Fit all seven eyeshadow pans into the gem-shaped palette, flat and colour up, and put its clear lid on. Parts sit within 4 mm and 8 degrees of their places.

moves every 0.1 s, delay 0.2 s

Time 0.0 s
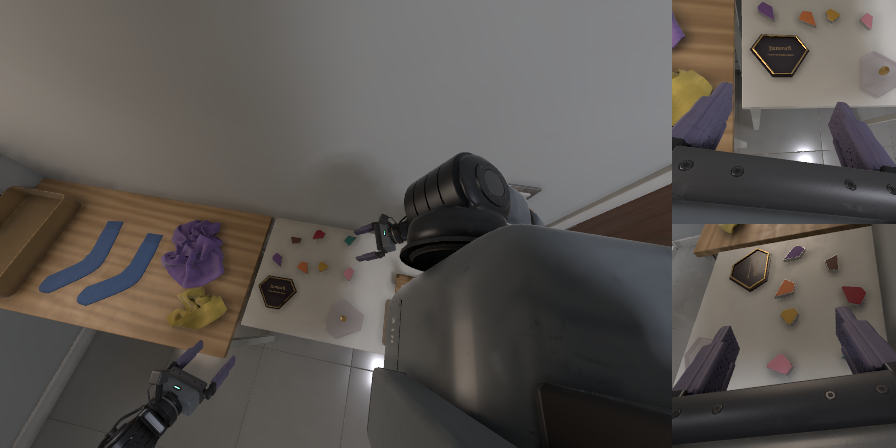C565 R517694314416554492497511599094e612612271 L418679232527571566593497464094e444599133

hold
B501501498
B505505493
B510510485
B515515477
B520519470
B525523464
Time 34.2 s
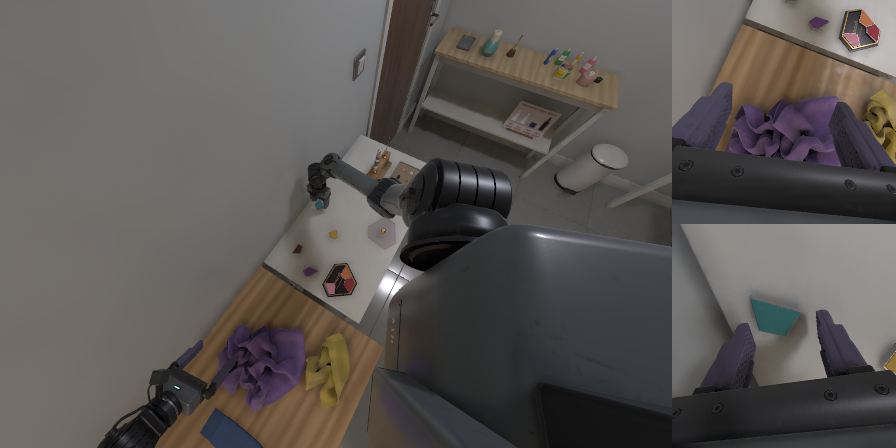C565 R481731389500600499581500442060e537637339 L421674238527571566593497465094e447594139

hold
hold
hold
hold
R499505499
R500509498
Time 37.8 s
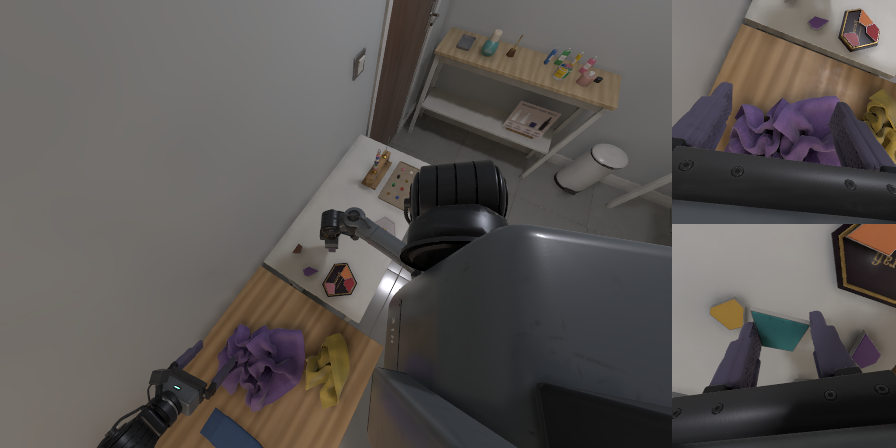C565 R499722326500600501485500401049e574644282 L421674238527571565593497464094e447594139

R510507443499532501500
R509510445499531501500
R507513453500530500500
R505514464500527500500
R500513479500520500500
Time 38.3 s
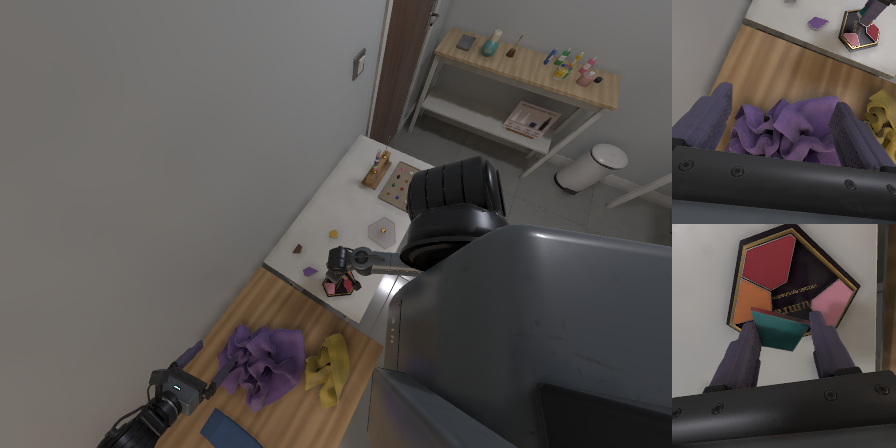C565 R505727293500600500427500431049e588637289 L421674238527571566593497464094e447594139

R498512490500513500500
R497507498
hold
R500500501500500500500
hold
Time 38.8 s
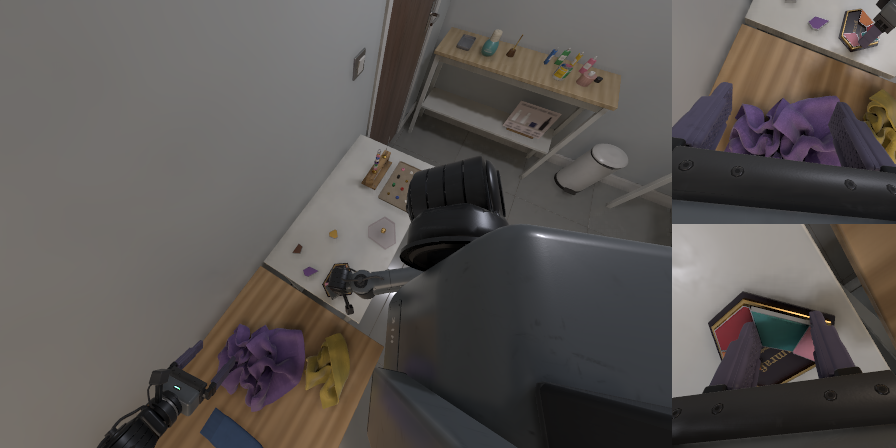C565 R505732287500600500414500448049e586638287 L421674238527571566593497465094e447594139

hold
R501501500
R502502500
R501503500499500499500
R500504500
R499503502
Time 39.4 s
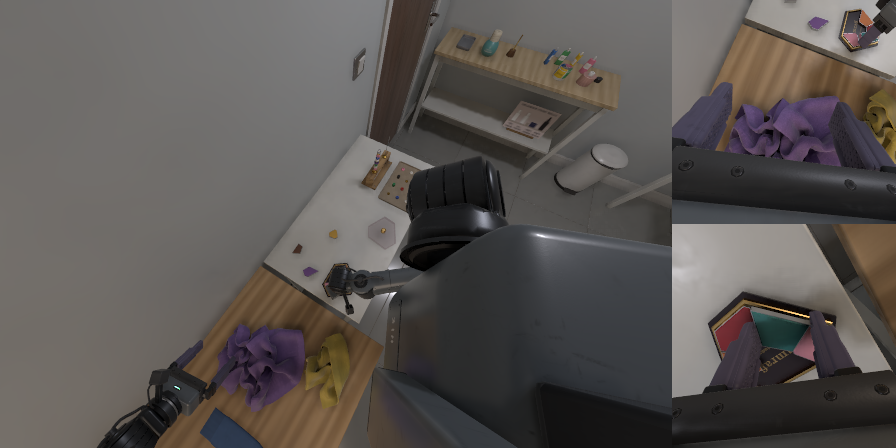C565 R505733287501600500414500449049e586638286 L421674238527571566593497464094e447594139

R499502505
hold
R499502501
R500502499
hold
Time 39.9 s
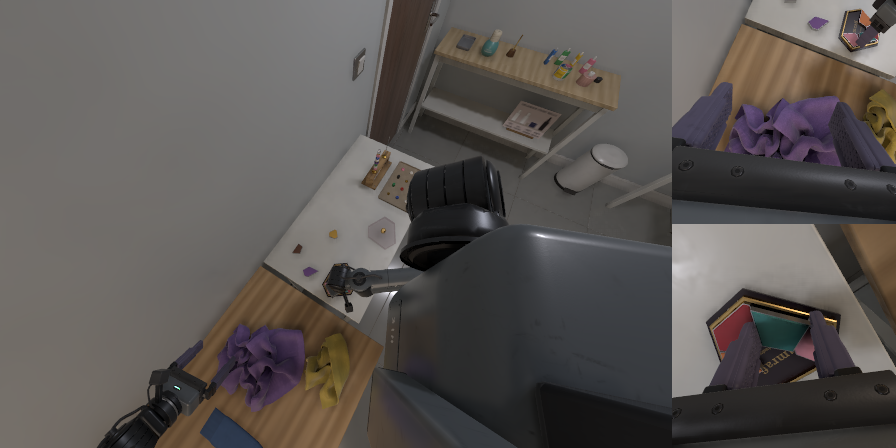C565 R505734288501600499414500449049e585639285 L421674238527571566593497464094e447594139

R501500499
hold
hold
hold
R500500500500500500510
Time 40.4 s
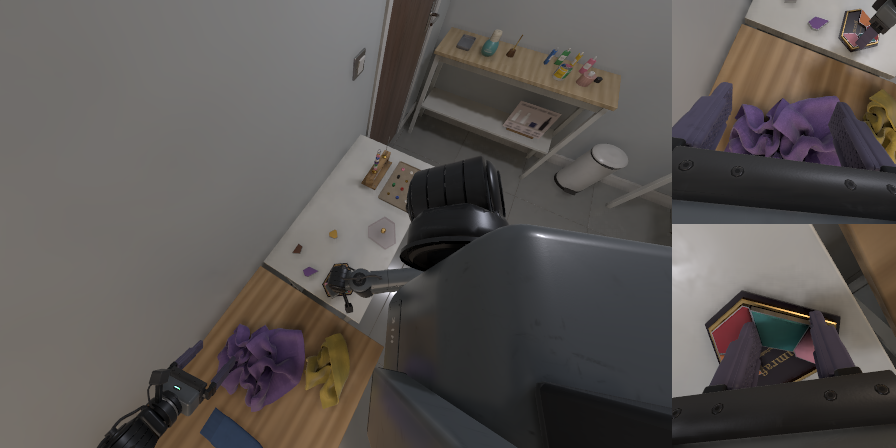C565 R505734288501600499414500448049e585639285 L421674238527571566593497464094e447594139

R500500500500500500504
hold
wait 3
R498496501
R494487503500499500500
R483482510501495500500
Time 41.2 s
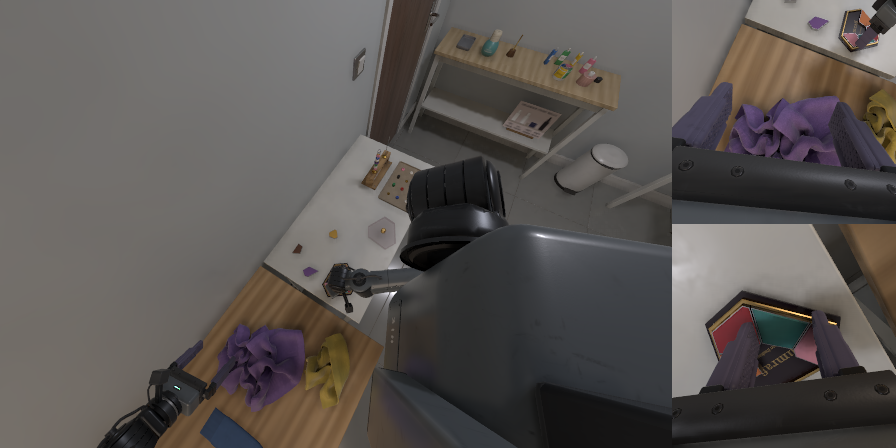C565 R505734288501600499414500449053e585639285 L421674238527571566593497464094e447594139

R465484521501487500500
R451489529500480500500
R446495532499477500500
R450502529499477500500
R458507525500478501500
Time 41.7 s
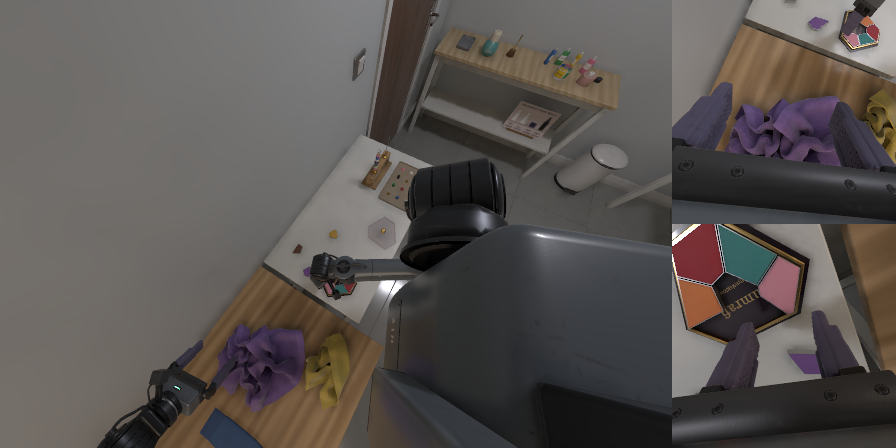C565 R482727301500600500435500424053e570646289 L421674238527571566593497465094e447594139

R469510519500481501500
R482511511500487500500
R492508505500493500500
R498504502
hold
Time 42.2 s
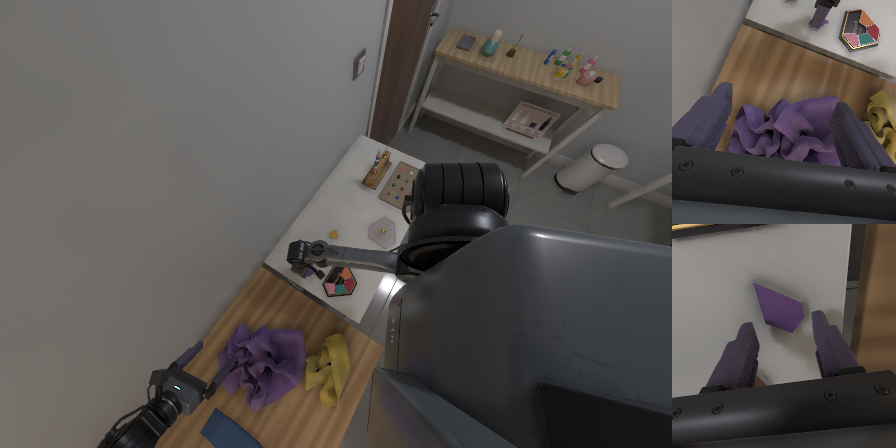C565 R470732308500600500456500410053e555650293 L421674238527571566593497465094e447594139

hold
R501504499
R501508498
R501509498
R500508499
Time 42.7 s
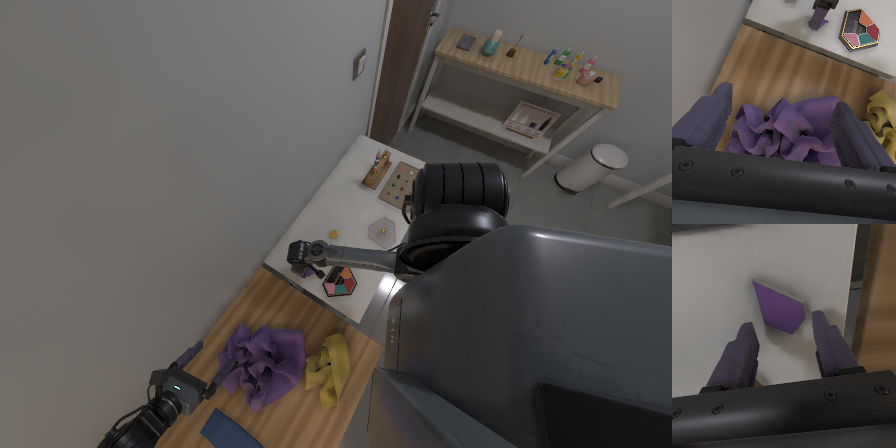C565 R470734308500600500456500410053e554650293 L421674238527571566593497464094e447594139

R499506500
R499504500
hold
hold
R500500500500500500484
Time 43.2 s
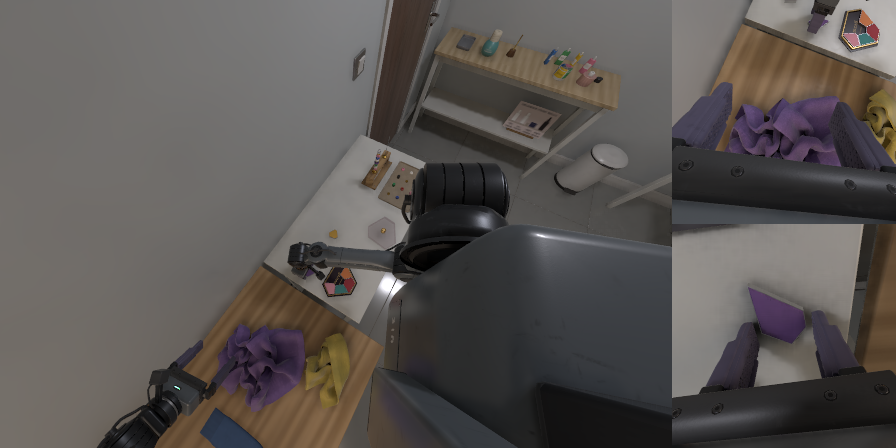C565 R470737308500600500456500410053e553650294 L421674238527571566593497464094e447594139

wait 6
R500500500500500500494
hold
hold
R502491500500499500500
R506481500500497500500
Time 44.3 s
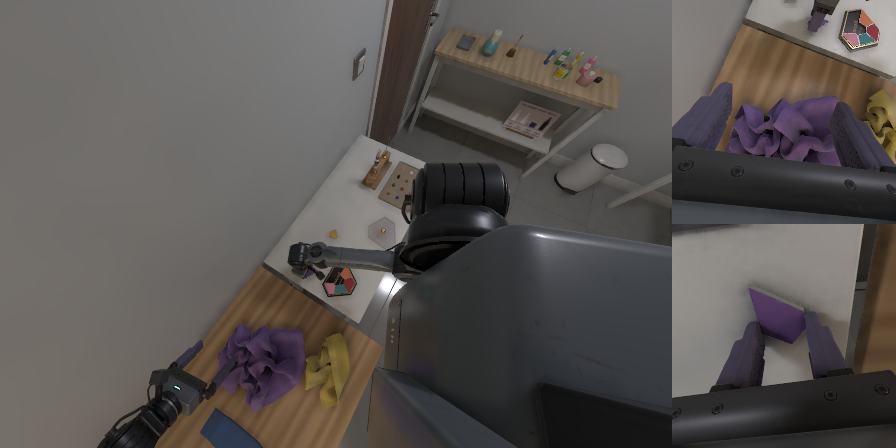C565 R470737308500600500456500410041e553650294 L421674238527571566593497464094e447594139

R522477500500492500500
R538479500500486500500
R549487500500481500500
R550496500500479499500
R544505501500479499500
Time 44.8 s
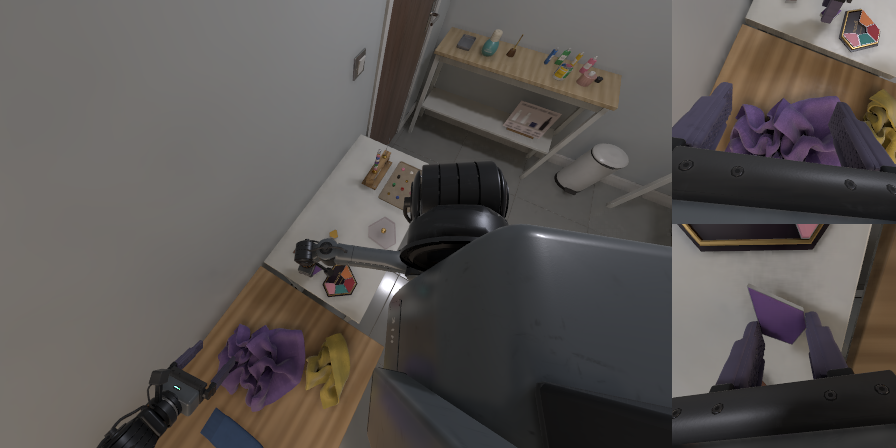C565 R485727308500600500475500403041e569646290 L421674238527570566593497464094e447594139

R534511501500481500500
R521512500500486500500
R509511500500492500500
R502506500500496500500
R500502500
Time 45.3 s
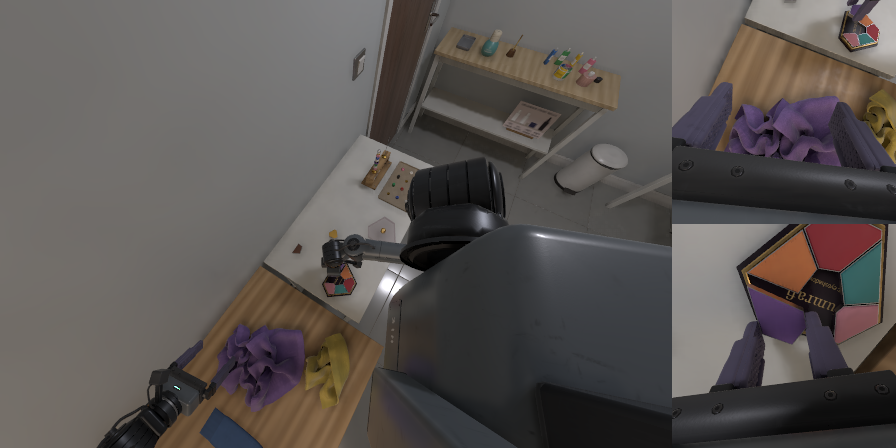C565 R500731308500600500504500400041e581641295 L421674238527570566593497464094e447594139

hold
R500500500
R500500500
R500502500
R500503501
R499503501
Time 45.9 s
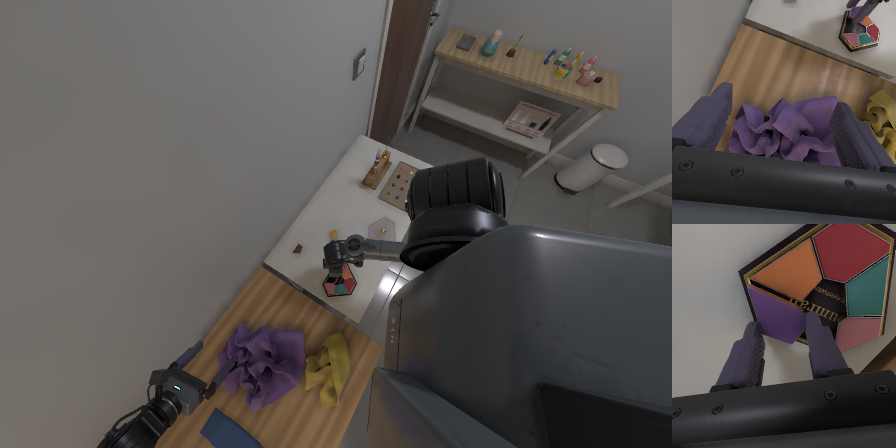C565 R500732308500600500507500400041e581641295 L421674238527571566593497464094e447594139

R499504500
R501503499
R502502499
R502502500
R500503500
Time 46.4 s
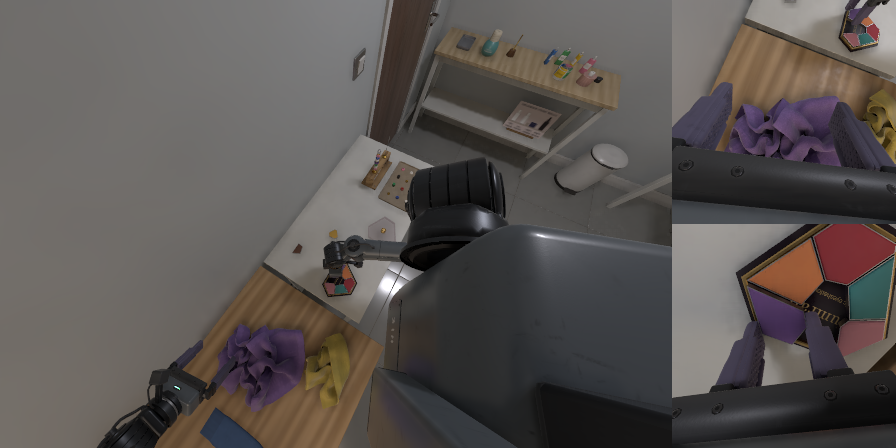C565 R501734308500600500507500400041e581641296 L421674238527571566593497464094e447594139

R499503501499500500500
R499502502
R500501502
R500501501
hold
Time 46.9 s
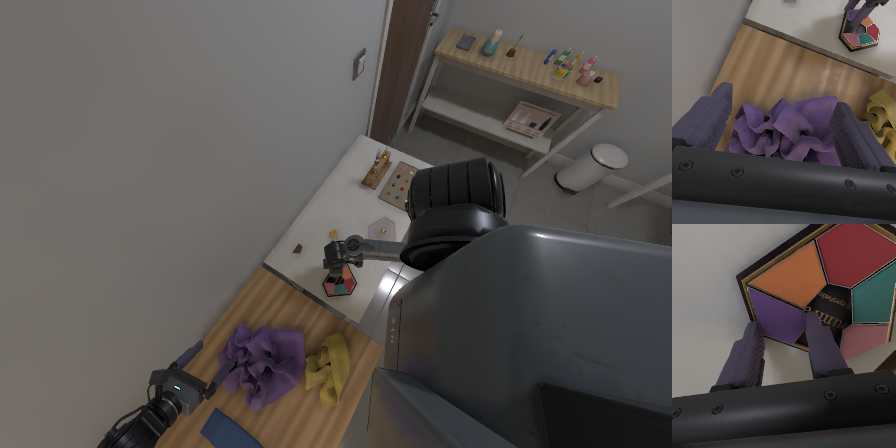C565 R501735309500600499507499400041e580642296 L421674238527571566593497465094e447594139

hold
hold
R499501500500500500510
R499501500500500500504
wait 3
R500500500
R500495501
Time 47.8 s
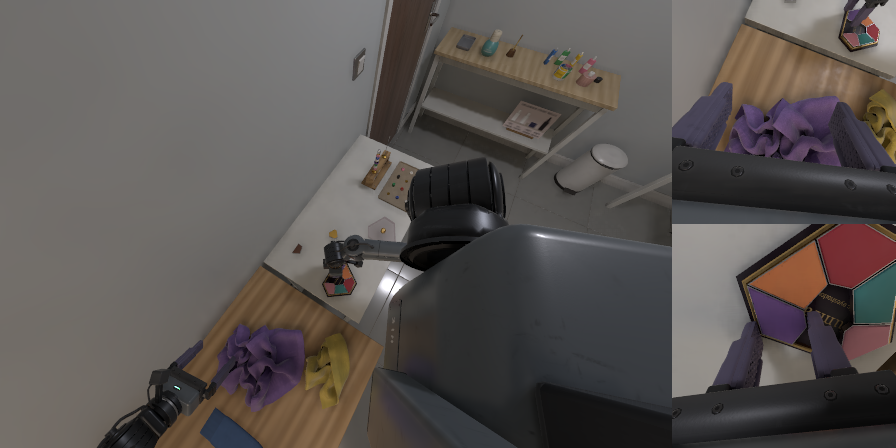C565 R500736309500600499507499400045e580642296 L421674238527571566593497465094e447594139

R497486502500499500500
R485480507500492500500
R468480516500483500500
R455485524500476500497
R450491526500471500500
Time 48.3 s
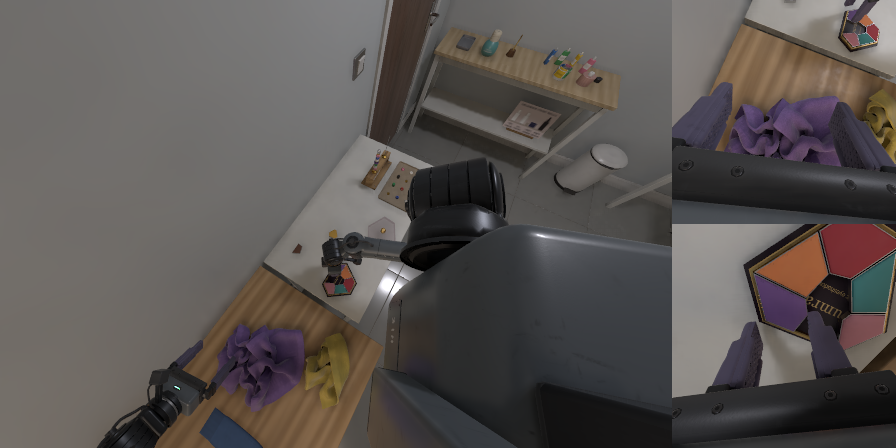C565 R493728313500600499520499402045e574644294 L421674238527571566593497465094e447594139

R450497526500469500500
R450501526501469500500
R454505524501470500500
R462509520500472500500
R474511514499478500500
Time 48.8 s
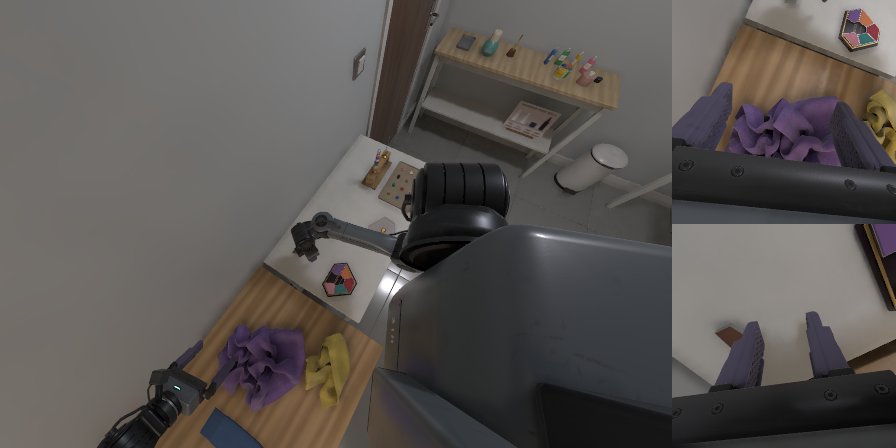C565 R468727325500600500566500425042e546649308 L421674238527571566593497465094e447594139

R487511508500485501500
R495509503500492501500
R499504501500497500500
R499500500
hold
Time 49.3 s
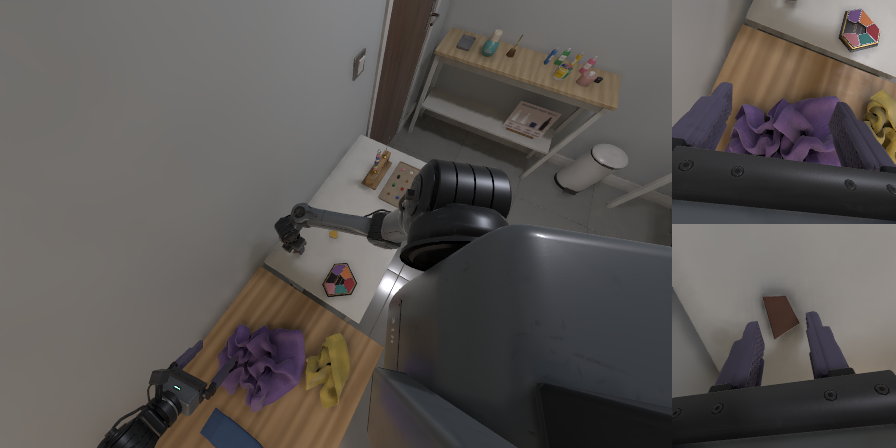C565 R458732331500600500586500449042e537647317 L421674238527571566593497465094e447594139

hold
R500504499
R500508498
R500509499
R500508500
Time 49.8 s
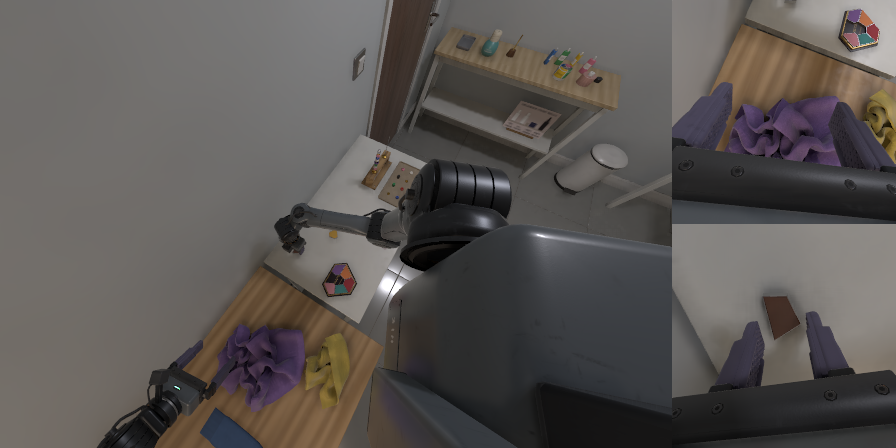C565 R458734330500600500586500449042e537647318 L421674238527571566593497465094e447594139

R500506500
R501504499
hold
R500501500
R499500501500500500484
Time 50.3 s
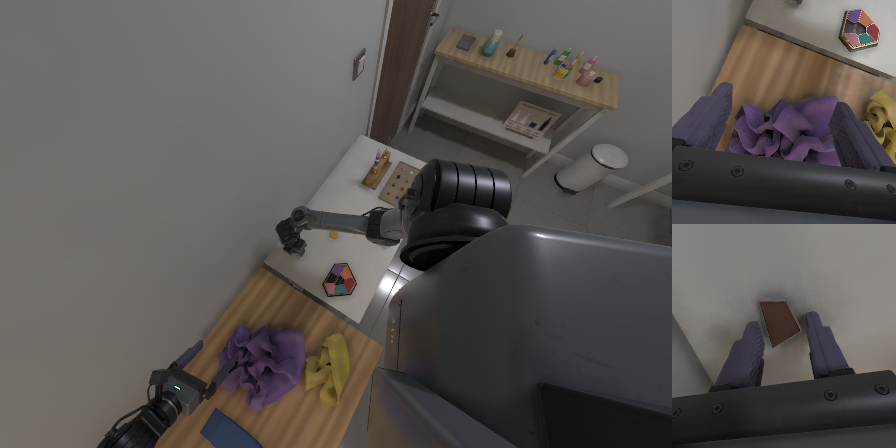C565 R458737330500600500586500449042e536646319 L421674238527571566593497464094e447594139

hold
R500500500
hold
hold
hold
